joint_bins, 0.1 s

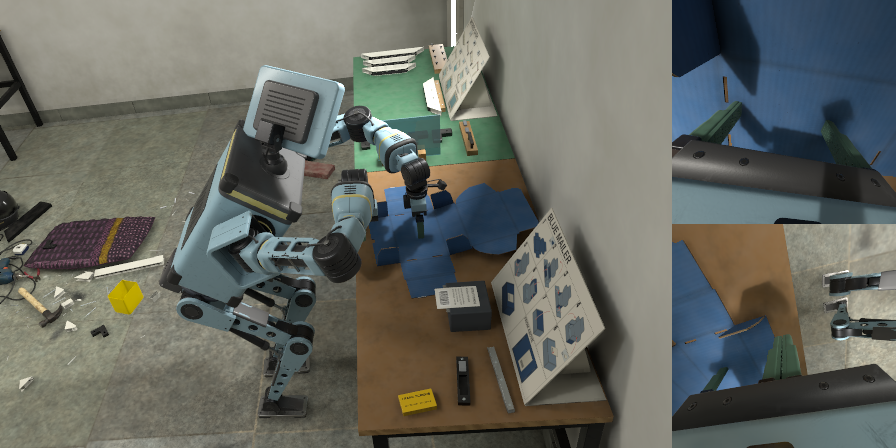R joints 150 38 -92 124 -69 89 -5, 403 -126 116, 0 1 -100, -100 -1 0, 0. L joints 138 12 -104 77 102 -81 63, 587 36 15, 1 0 -100, 1 -100 0, 110. Torso joints 233. Base. Camera 488 -1554 1326, -9 78 -63, 99 1 -12

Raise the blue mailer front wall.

124 126 128 113 123 131 110 12 128 128 128 128 128 128 128 255 128 128 128 128
